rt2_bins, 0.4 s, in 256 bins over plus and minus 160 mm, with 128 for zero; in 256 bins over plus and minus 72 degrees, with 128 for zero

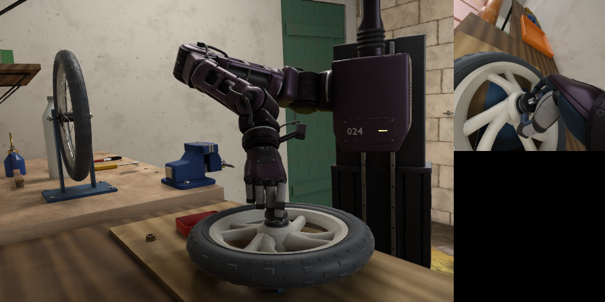R 501 -95 92, 0 -1 -100, 88 48 0, 25, tips 13 13 91, 13 65 92, 5 37 58, -8 34 52, -18 33 48. Base. Camera 1036 119 278, -87 -48 -12, -48 88 -6

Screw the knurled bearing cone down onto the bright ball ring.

0 129 129 128 128 128 179 174 128 128 128 128 128 128 128 128 129 128 128 128 128 128 128 128 128 128
